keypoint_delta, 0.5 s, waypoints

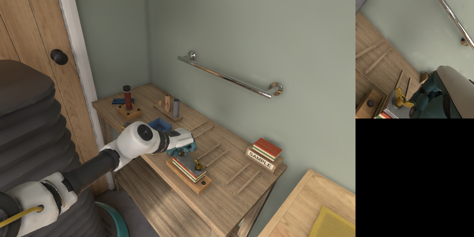R 42 486 473, 36 93 11, 66 -34 67, 0, tips 21 44 81, 17 51 125, 6 43 74, -10 40 66, -22 38 59. Base. Camera 572, 2 59 81, 100 -4 0

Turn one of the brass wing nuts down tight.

R470500523500500500500500500t500500500i501495499m500500500r500500501l500500500 B500500500
